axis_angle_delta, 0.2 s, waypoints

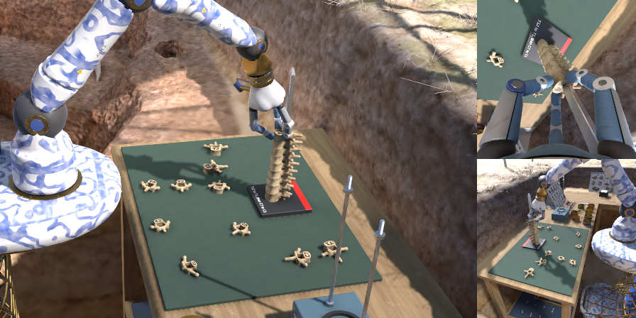R 613 46 213, 32 0 -95, 95 2 32, 28, tips 0 -14 144, 23 12 145, -22 12 145. Base. Camera 47 -1475 1110, 25 82 -52, 96 -26 6

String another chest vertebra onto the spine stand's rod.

position: 0.0 0.0 0.0; gripper: 3.4; thumb: 0.0 -0.5 -0.1; index: 0.4 0.2 -0.1; middle: -0.3 0.2 -0.1
base: 0.0 0.0 0.0
